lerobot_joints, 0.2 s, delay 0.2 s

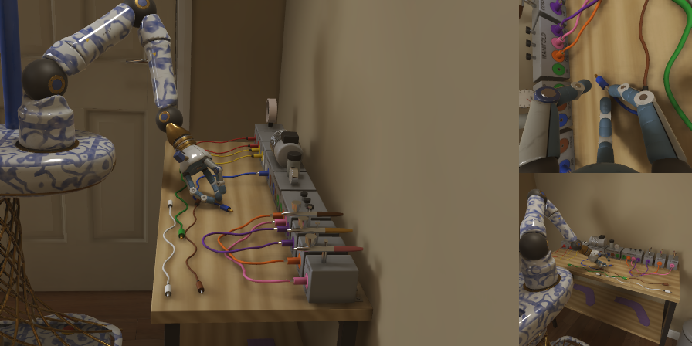R joints -45 55 -42 133 37 -22 -145, 512 -96 31, 50 -58 -65, -43 49 -76, 24, tips 0 -32 146, 12 7 147, -12 7 147. Torso joints 531. Base. Camera 421 -1585 660, 13 93 -35, 99 -11 6
{"j1.pos": -44.6, "j2.pos": 54.5, "j3.pos": -41.9, "j4.pos": 132.6, "j5.pos": 37.0, "j6.pos": -21.9, "j7.pos": -144.8, "grip.pos": 17, "thumb_x.pos": 0.0, "thumb_y.pos": -32.3, "thumb_z.pos": 146.3, "index_x.pos": 12.0, "index_y.pos": 6.9, "index_z.pos": 146.8, "middle_x.pos": -12.0, "middle_y.pos": 6.9, "middle_z.pos": 146.8, "t1.pos": 531.3, "forward.pos": 0.0, "left.pos": 0.0, "turn_left.pos": 0.0}

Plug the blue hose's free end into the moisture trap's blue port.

{"j1.pos": -41.6, "j2.pos": 56.9, "j3.pos": -39.5, "j4.pos": 130.8, "j5.pos": 35.3, "j6.pos": -23.8, "j7.pos": -143.0, "grip.pos": 17, "thumb_x.pos": 0.0, "thumb_y.pos": -32.3, "thumb_z.pos": 146.3, "index_x.pos": 11.9, "index_y.pos": 7.0, "index_z.pos": 146.9, "middle_x.pos": -11.8, "middle_y.pos": 7.0, "middle_z.pos": 146.8, "t1.pos": 531.4, "forward.pos": -0.1, "left.pos": 0.0, "turn_left.pos": 0.0}
